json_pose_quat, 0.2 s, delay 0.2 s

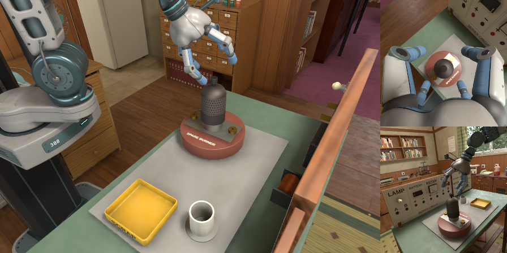R 519 305 293, 42 33 -84, -4 -92 -38, 112, tips 0 -66 157, 65 0 158, 0 65 158, -65 0 158. Camera 767 -296 584, -37 69 -63, 89 46 -3
{"arm": {"position": [0.519, 0.305, 0.293], "rotation": [0.185, -0.958, 0.060, -0.209], "gripper": 0.112, "thumb": [0.000, -0.066, 0.157], "index": [0.065, 0.000, 0.158], "middle": [0.000, 0.065, 0.158], "ring": [-0.065, 0.000, 0.158]}}

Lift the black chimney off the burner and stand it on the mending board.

{"arm": {"position": [0.522, 0.306, 0.251], "rotation": [0.153, -0.972, 0.061, -0.170], "index": [0.065, 0.000, 0.157], "middle": [0.000, 0.065, 0.157], "ring": [-0.065, 0.000, 0.157]}}
